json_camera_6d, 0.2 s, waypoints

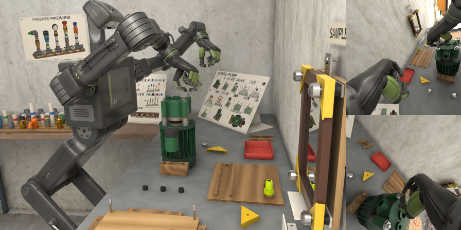R 56 -83 1153, 0 100 2, 98 0 -19, 3, tips 17 34 106, 19 58 108, 7 45 63, -10 42 56, -22 42 51. L 151 -206 1361, -4 100 1, -56 -3 83, 8, tips 18 -30 106, 18 -64 108, 6 -44 74, -10 -40 66, -22 -39 60. Base. Camera 487, -5 -97 -25
{"right": {"position": [0.056, -0.083, 1.153], "rotation": [0.194, -0.018, 0.981, 0.981, 0.004, -0.194], "gripper": 0.003, "thumb": [0.017, 0.034, 0.106], "index": [0.019, 0.058, 0.108], "middle": [0.007, 0.045, 0.063], "ring": [-0.010, 0.042, 0.056], "little": [-0.022, 0.042, 0.051]}, "left": {"position": [0.151, -0.206, 1.361], "rotation": [-0.827, -0.028, -0.561, -0.560, -0.033, 0.828], "gripper": 0.008, "thumb": [0.018, -0.030, 0.106], "index": [0.018, -0.064, 0.108], "middle": [0.006, -0.044, 0.074], "ring": [-0.010, -0.040, 0.066], "little": [-0.022, -0.039, 0.060]}, "base": [0.000, 0.000, 0.000]}

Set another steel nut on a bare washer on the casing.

{"right": {"position": [0.056, -0.081, 1.154], "rotation": [0.193, -0.018, 0.981, 0.981, 0.004, -0.193], "gripper": 0.000, "thumb": [0.018, 0.038, 0.104], "index": [0.020, 0.052, 0.105], "middle": [0.007, 0.045, 0.063], "ring": [-0.011, 0.042, 0.056], "little": [-0.021, 0.041, 0.051]}, "left": {"position": [0.151, -0.206, 1.361], "rotation": [-0.827, -0.028, -0.561, -0.561, -0.034, 0.827], "gripper": 0.009, "thumb": [0.018, -0.030, 0.107], "index": [0.018, -0.064, 0.108], "middle": [0.006, -0.044, 0.074], "ring": [-0.010, -0.040, 0.066], "little": [-0.021, -0.039, 0.060]}, "base": [0.000, 0.000, 0.000]}
